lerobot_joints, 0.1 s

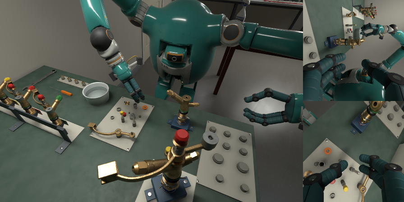R joints 157 50 -144 105 -3 34 149, 485 -41 138, -1 50 -87, 71 61 35, 21, tips 0 -20 145, 12 19 147, -12 18 146. L joints 47 95 -28 84 -15 85 -98, 450 332 201, -3 -94 -34, -10 -34 94, 30, tips 0 24 145, 12 -23 146, -12 -23 146. Torso joints 412. Base. Camera 881 174 537, -67 -27 -69, -39 92 2
{"right_j1.pos": 156.5, "right_j2.pos": 50.0, "right_j3.pos": -143.6, "right_j4.pos": 105.3, "right_j5.pos": -3.2, "right_j6.pos": 33.7, "right_j7.pos": 148.7, "right_grip.pos": 17, "right_thumb_x.pos": 0.0, "right_thumb_y.pos": -19.5, "right_thumb_z.pos": 145.1, "right_index_x.pos": 11.5, "right_index_y.pos": 19.2, "right_index_z.pos": 146.8, "right_middle_x.pos": -11.5, "right_middle_y.pos": 18.1, "right_middle_z.pos": 146.5, "left_j1.pos": 47.3, "left_j2.pos": 94.8, "left_j3.pos": -27.7, "left_j4.pos": 84.0, "left_j5.pos": -14.8, "left_j6.pos": 85.4, "left_j7.pos": -98.2, "left_grip.pos": 24, "left_thumb_x.pos": 0.0, "left_thumb_y.pos": 24.4, "left_thumb_z.pos": 145.5, "left_index_x.pos": 11.5, "left_index_y.pos": -22.8, "left_index_z.pos": 146.4, "left_middle_x.pos": -11.5, "left_middle_y.pos": -23.1, "left_middle_z.pos": 146.3, "t1.pos": 411.8, "forward.pos": 0.0, "left.pos": 0.0, "turn_left.pos": 0.0}

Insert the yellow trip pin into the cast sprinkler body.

{"right_j1.pos": 153.0, "right_j2.pos": 46.0, "right_j3.pos": -138.8, "right_j4.pos": 98.4, "right_j5.pos": -26.0, "right_j6.pos": 43.4, "right_j7.pos": 149.4, "right_grip.pos": 17, "right_thumb_x.pos": 0.0, "right_thumb_y.pos": -19.0, "right_thumb_z.pos": 145.1, "right_index_x.pos": 11.5, "right_index_y.pos": 19.1, "right_index_z.pos": 146.8, "right_middle_x.pos": -11.5, "right_middle_y.pos": 18.5, "right_middle_z.pos": 146.6, "left_j1.pos": 47.4, "left_j2.pos": 94.7, "left_j3.pos": -27.8, "left_j4.pos": 83.8, "left_j5.pos": -15.0, "left_j6.pos": 85.7, "left_j7.pos": -98.1, "left_grip.pos": 24, "left_thumb_x.pos": 0.0, "left_thumb_y.pos": 24.1, "left_thumb_z.pos": 145.4, "left_index_x.pos": 11.5, "left_index_y.pos": -22.9, "left_index_z.pos": 146.4, "left_middle_x.pos": -11.5, "left_middle_y.pos": -22.9, "left_middle_z.pos": 146.3, "t1.pos": 411.4, "forward.pos": 0.0, "left.pos": 0.0, "turn_left.pos": 0.0}
